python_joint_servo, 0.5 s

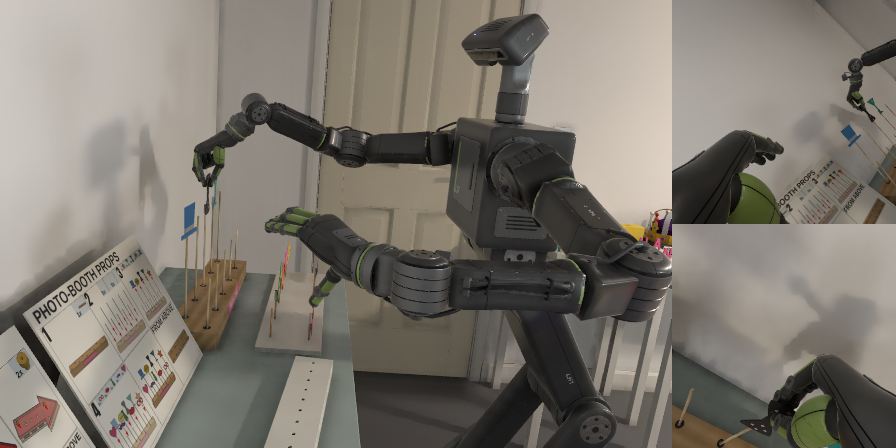R joints 79 31 -56 64 49 -75 31, 690 -249 1087, 4 3 -100, 100 -9 4, 0, tips 15 40 124, 24 51 125, 7 52 125, -10 43 56, -22 41 51. L joints -28 73 31 90 163 -54 -87, 447 423 1107, 55 -56 -62, -43 44 -79, 96, tips 15 12 123, 21 -106 124, 4 -106 125, -13 -107 122, -28 -104 102. Torso joints 469. Base. Camera 452 1234 1371, -6 -97 -24, -100 5 8
right.servo_j([1.377, 0.541, -0.980, 1.124, 0.859, -1.317, 0.544])
right.gripper.move(0.000)
right.move_thumb(0.015, 0.040, 0.124)
right.move_index(0.024, 0.051, 0.125)
right.move_middle(0.007, 0.052, 0.125)
right.move_ring(-0.010, 0.043, 0.056)
right.move_little(-0.022, 0.041, 0.051)
left.servo_j([-0.491, 1.270, 0.534, 1.574, 2.836, -0.945, -1.526])
left.gripper.move(0.096)
left.move_thumb(0.015, 0.012, 0.123)
left.move_index(0.021, -0.106, 0.124)
left.move_middle(0.004, -0.106, 0.125)
left.move_ring(-0.013, -0.107, 0.122)
left.move_little(-0.028, -0.104, 0.102)
torso.move(0.469)
base.move(0.000, 0.000, 0.000)

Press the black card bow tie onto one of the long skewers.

right.servo_j([1.370, 0.543, -0.980, 1.130, 0.856, -1.313, 0.549])
right.move_thumb(0.017, 0.046, 0.122)
right.move_index(0.023, 0.047, 0.124)
right.move_middle(0.006, 0.050, 0.124)
right.move_ring(-0.010, 0.043, 0.055)
right.move_little(-0.021, 0.041, 0.051)
